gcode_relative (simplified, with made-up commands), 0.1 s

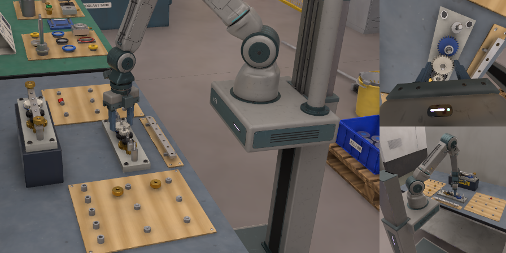R 486 -83 52, 0 -1 -100, -90 -43 0, 56. Base. Camera 768 1485 870, -28 -84 -46, -96 29 5

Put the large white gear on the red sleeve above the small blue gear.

G91 G1 X0.0 Y0.0 Z0.0 A0.0 B0.0 C0.0 S46.5
